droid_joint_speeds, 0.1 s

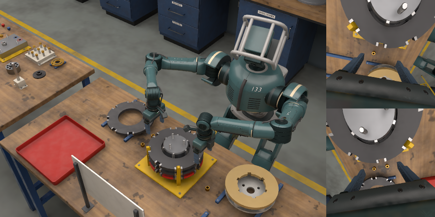R joints 98 56 -89 102 -84 97 135, 457 -278 189, -1 0 -100, 100 0 -1, 90. L joints 109 14 -103 89 -72 84 162, 456 13 189, 0 1 -100, -100 -1 0, 90. Torso joints 357. Base. Camera 1380 628 1490, -54 -50 -68, -65 76 -3

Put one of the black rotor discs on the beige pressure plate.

[0.05, 0.07, -0.54, 0.07, -0.08, -0.49, -0.05, 0.18, -0.24, -0.09, -0.17, 0.00, -0.21, -0.26, 0.07, 0.18, -0.025, 0.000, 0.000, 0.00]
